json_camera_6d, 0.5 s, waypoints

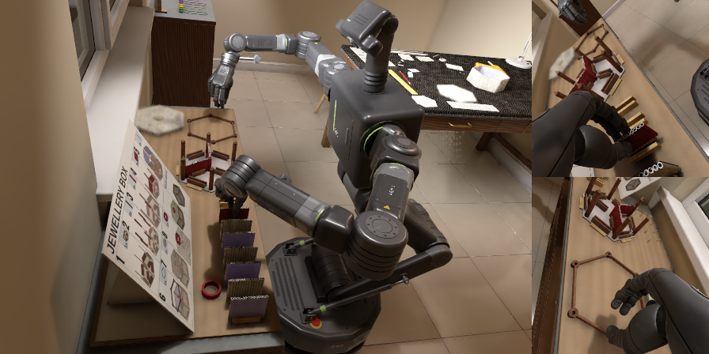R -164 -282 1462, -14 78 61, -34 54 -77, 21, tips 15 29 124, 24 65 125, 6 65 125, -10 41 66, -21 39 60. L -82 86 1022, -15 78 60, 17 62 -76, 2, tips 15 -39 125, 23 -57 125, 6 -56 126, -10 -40 61, -21 -39 55. Base. Camera 775, 14 -78 -61
{"right": {"position": [-0.164, -0.282, 1.462], "rotation": [0.928, 0.318, -0.192, -0.343, 0.537, -0.771], "gripper": 0.021, "thumb": [0.015, 0.029, 0.124], "index": [0.024, 0.065, 0.125], "middle": [0.006, 0.065, 0.125], "ring": [-0.010, 0.041, 0.066], "little": [-0.021, 0.039, 0.060]}, "left": {"position": [-0.082, 0.086, 1.022], "rotation": [0.974, 0.014, 0.224, 0.167, 0.623, -0.765], "gripper": 0.002, "thumb": [0.015, -0.039, 0.125], "index": [0.023, -0.057, 0.125], "middle": [0.006, -0.056, 0.126], "ring": [-0.010, -0.040, 0.061], "little": [-0.021, -0.039, 0.055]}, "base": [0.000, 0.000, 0.000]}

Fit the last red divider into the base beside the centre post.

{"right": {"position": [-0.164, -0.282, 1.463], "rotation": [0.928, 0.318, -0.192, -0.343, 0.536, -0.771], "gripper": 0.021, "thumb": [0.015, 0.028, 0.124], "index": [0.024, 0.065, 0.125], "middle": [0.006, 0.065, 0.125], "ring": [-0.010, 0.041, 0.065], "little": [-0.021, 0.039, 0.060]}, "left": {"position": [-0.089, -0.033, 1.032], "rotation": [0.988, 0.137, 0.065, -0.032, 0.607, -0.794], "gripper": 0.000, "thumb": [0.016, -0.046, 0.122], "index": [0.023, -0.053, 0.124], "middle": [0.006, -0.051, 0.124], "ring": [-0.009, -0.041, 0.059], "little": [-0.021, -0.041, 0.053]}, "base": [0.000, -0.001, 0.000]}
